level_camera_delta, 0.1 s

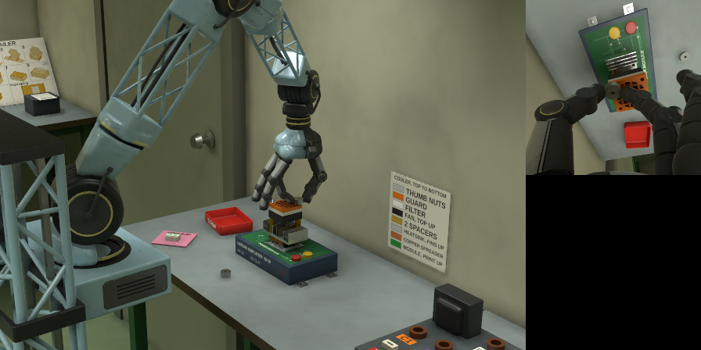R 84 712 1977, 0 100 0, -96 0 -26, 18, tips 0 -23 176, 30 95 176, 0 19 178, -30 99 175. Camera 896, 0 32 95, 100 0 0

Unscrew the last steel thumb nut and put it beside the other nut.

R500499500500452500487t500499500i500500500m500500501r500500500
